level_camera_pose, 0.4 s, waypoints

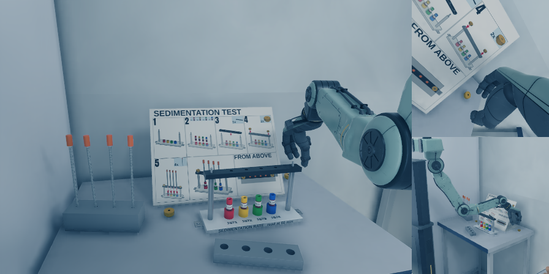R 307 296 809, 24 97 10, -22 -5 97, 45, tips 19 24 148, 31 88 150, 8 88 150, -13 48 80. Base. Camera 394, 0 27 96, 100 -2 0
R577574452524597510478495597045t500500500i500500500m500500500r500500500 B500500500

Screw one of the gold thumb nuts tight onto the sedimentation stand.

R576586465516598508476496597045r500501500
